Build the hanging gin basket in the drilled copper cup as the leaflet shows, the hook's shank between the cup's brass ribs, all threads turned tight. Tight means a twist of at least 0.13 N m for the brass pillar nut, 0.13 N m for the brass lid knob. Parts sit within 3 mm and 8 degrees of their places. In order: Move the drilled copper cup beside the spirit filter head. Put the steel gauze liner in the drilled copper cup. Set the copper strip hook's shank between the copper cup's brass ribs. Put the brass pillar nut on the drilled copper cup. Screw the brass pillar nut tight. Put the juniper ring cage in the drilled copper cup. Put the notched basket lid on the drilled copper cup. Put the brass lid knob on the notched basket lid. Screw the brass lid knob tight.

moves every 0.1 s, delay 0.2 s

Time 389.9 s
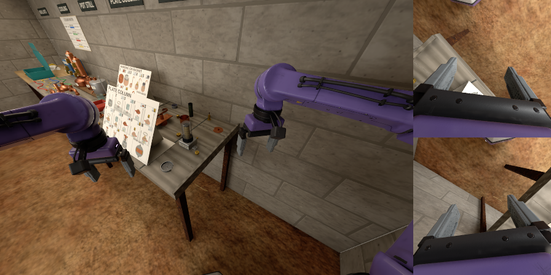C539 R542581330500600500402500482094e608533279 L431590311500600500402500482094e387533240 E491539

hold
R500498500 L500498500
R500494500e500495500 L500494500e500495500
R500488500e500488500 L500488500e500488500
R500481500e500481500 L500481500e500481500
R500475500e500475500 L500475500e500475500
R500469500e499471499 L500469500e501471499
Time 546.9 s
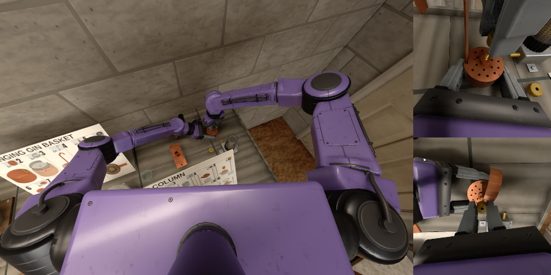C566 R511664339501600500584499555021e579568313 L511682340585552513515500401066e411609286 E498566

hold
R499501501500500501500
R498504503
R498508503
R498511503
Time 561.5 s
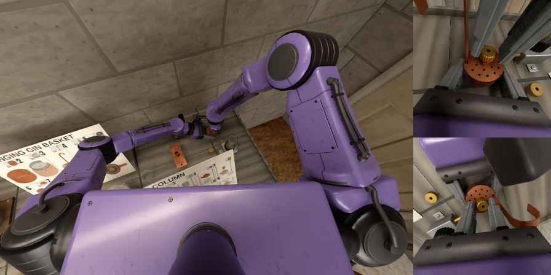C566 R510668340497599516485484598027e545541306 L510682340585552513515500401066e410610285 E498566

R500499498501439491500e527509509
R500500499502429489500e530512510
R500500500502425488500
R500500500502424488500e528515509
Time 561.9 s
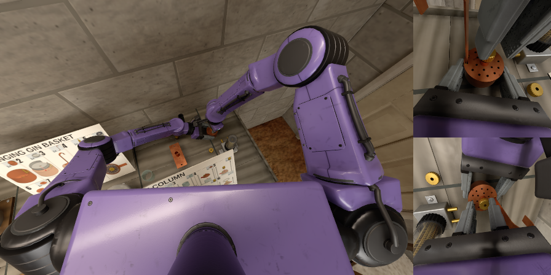C566 R510667339497599515443486581027e549541308 L510682340585552513515500401066e410609285 E498566

R500500500502423488500
R500500500502423488500e525517507
R500500501502422488500
R500500500502423488500
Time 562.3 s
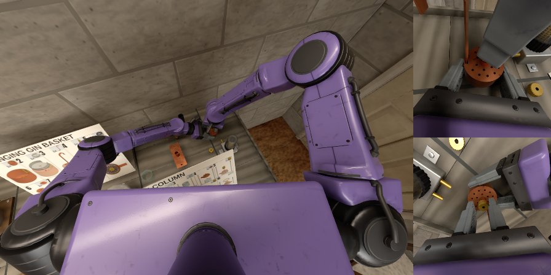C566 R510667339497599515401495515027e558545310 L510682340585552513515500401066e410610285 E498566

R500500501502423488500e518512503
R501500500502423488500e517513503
R500500500502422488500
R500500500502422488500e515513502
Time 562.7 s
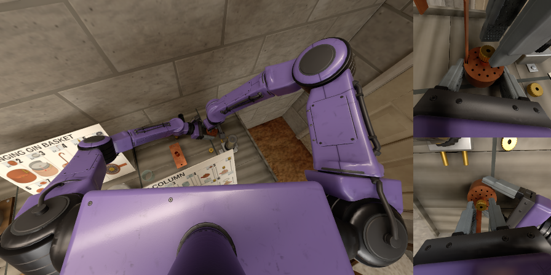C566 R510667339497599515422507438027e564549312 L510682340585552513515500401066e410609285 E498566

R500500500502422488500
R500500500503423488500e513511501
R500500500503423488500
R500500500502423488500e509511501
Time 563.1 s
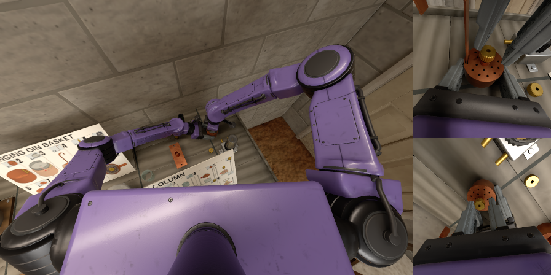C566 R510667339497599515493515401027e568553313 L510682340585552513515500401066e410609285 E498566

R500500500502422487500
R500499500502423488500e511509500
R500500500502422488500
R500500500502423488500e509510500
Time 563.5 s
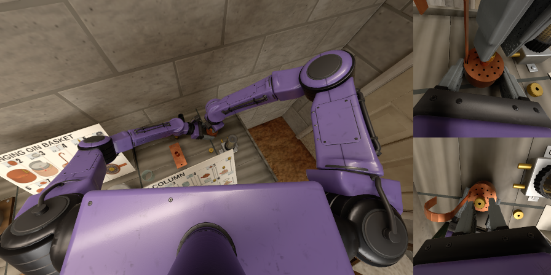C566 R510667339498599515568513428027e571556313 L510682340585552513515500401066e410609285 E498566

R500500500502422488500
R500500500502423488500e507509500
R500500499502422488500
R500500500502423488500e506509500
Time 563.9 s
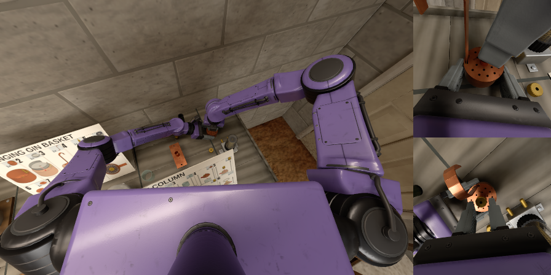C566 R510667339498599515600502501027e574559313 L510681340585552513515500401066e410609286 E498566

R500501501502431489500
R500503504501446492500
R500506505501465495500
R500509505
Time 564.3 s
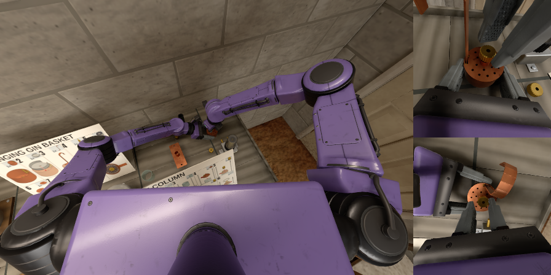C566 R510667339498599515570491571027e575561313 L510682340585552513515500401066e410609286 E498566

R499509503500492499500
R499507501
hold
hold
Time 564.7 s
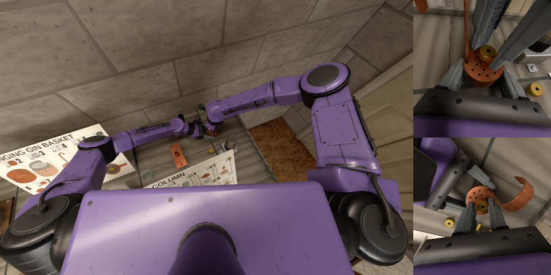C566 R510670340497599515552488585027e575564313 L510682340585552513515500401066e410609285 E498566

hold
hold
R501500500500500500492
hold
hold
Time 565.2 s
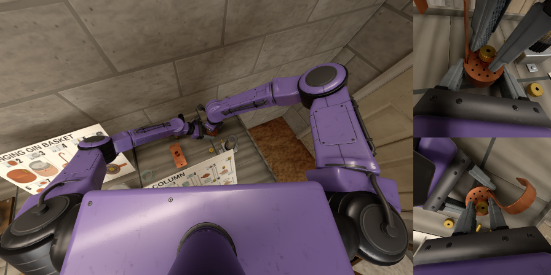C566 R510670340497599515552488585027e575564313 L510682340585552513515500401066e410609286 E498566

R500500499
R500500499500512502500e501501500
R500500499500533505500
R500500499499554508500e499498500
R500500499498567510500
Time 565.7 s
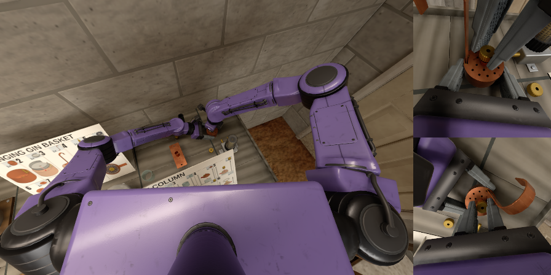C566 R510670340497599515553489584022e575564313 L510682340585552513515500401066e410609286 E498566

R500500499498573511500
R500500499498575512500e495493500
R500500500498575512500
R500500500498575512500e496494500
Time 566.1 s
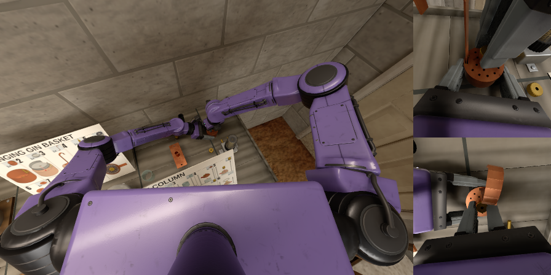C566 R510670340497599515592496539022e574563313 L510682340585552513515500401066e410609286 E498566

R500500500498575512500
R500500500498576512500e495493500
R500500500498576512500
R500500500498575512500e494494500
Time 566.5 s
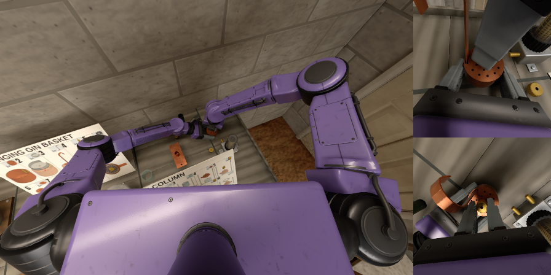C566 R510670340497599515592508463022e572561313 L510681340585552513515500401066e410609286 E498566

R500500500498575512500
R500500500498575512500e492493500
R500500500498575512500
R501500500498575511500e491491499
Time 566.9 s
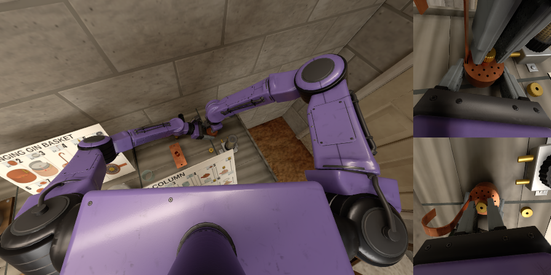C566 R510670340497599515537515408022e570559313 L511682340585552513515500401066e410609286 E498566

R501500499498575511500
R501500499498575511500e489492499
R500500499498575512500
R500500499498576512500e487489498
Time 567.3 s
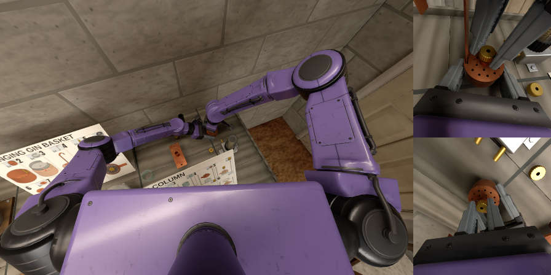C566 R510670340497599515459513410022e567556313 L511682340585552513515500401066e410609286 E498566

R500500499498576512500
R500500499498576512500e484488497
R500500499498575512500
R500500500498575512500e482488496
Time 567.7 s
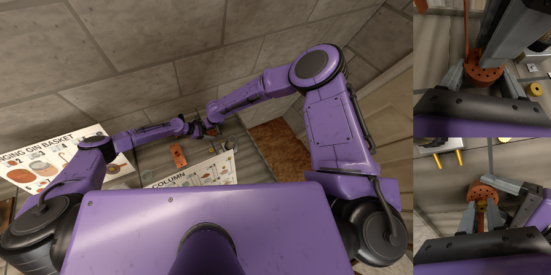C566 R510670340497599516406503466021e563552313 L510682340585552513515500401066e410609286 E498566

R500500500498575512500
R500499500498575512500e478487494
R500499500498575512500
R500499499498575512500
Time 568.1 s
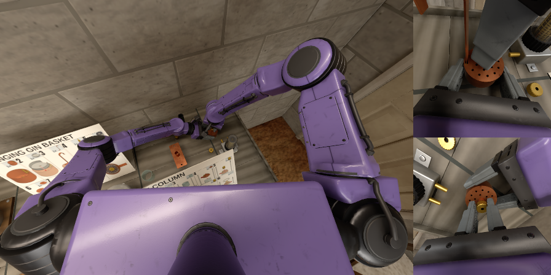C566 R510670340498599515410491543022e557549311 L510682340585552513515500401066e410609286 E498566

R500499500499563510500e468487489
R500499500499543507500
R500499500500522503500
hold
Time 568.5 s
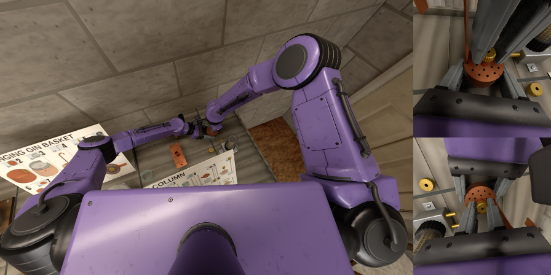C566 R510670340497599515467485593022e549545309 L511682340585552513515500401066e410609286 E498566

hold
hold
hold
R500499500500500500505
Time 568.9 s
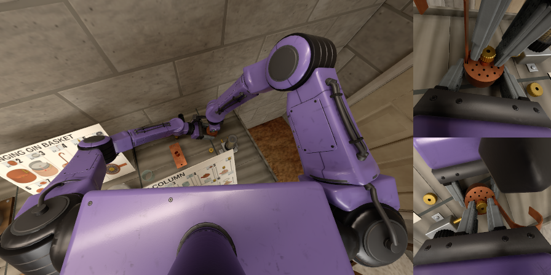C566 R510670340498599515486485598022e546543307 L510682340585552513515500401066e410609285 E498566

hold
hold
R500500500
R500498499
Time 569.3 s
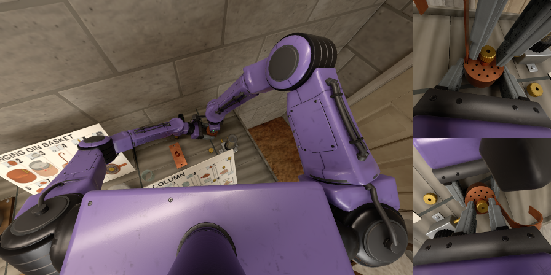C566 R510670340498599515486485598027e546543308 L510682340585552513515500401066e410609286 E498566

R501493499e497492496
R501490497500496500500e495488494
R501491496501490499500e496488494
R501494495501475496500
R501497496501456493500
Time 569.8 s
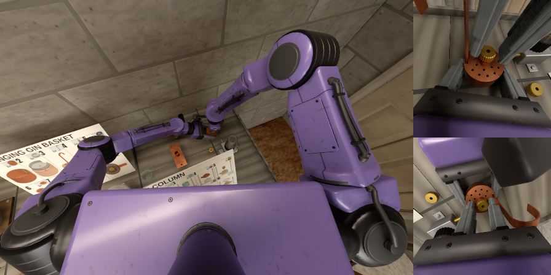C566 R510668340497599515485485598027e545542307 L510682340585552513515500401066e410609286 E498566

R500498498502440490500e524507509
R500499499502429489500
R500500500502425488500
R501500501502424488500e528514509
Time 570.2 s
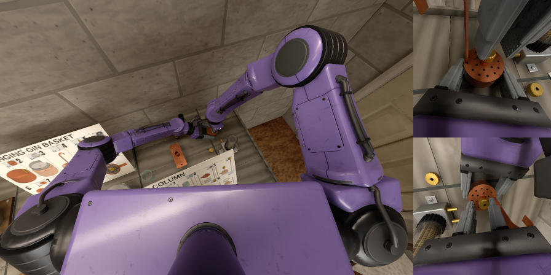C566 R510667339497599516444486581027e548540307 L510682340585552513515500401066e410609286 E498566

R500500500502424488500
R500500500502424488500e526516507
R500500500502424488500
R500500500502424488500e523517506
